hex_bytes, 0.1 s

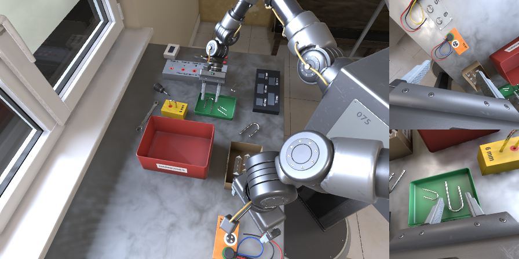R 38 818 717, -16 74 -65, -97 0 24, 51. L 109 588 154, 0 100 0, -45 0 90, 110. Camera 846, -3 83 56, 100 4 0

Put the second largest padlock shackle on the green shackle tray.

870800779800800800894800800800800800800000
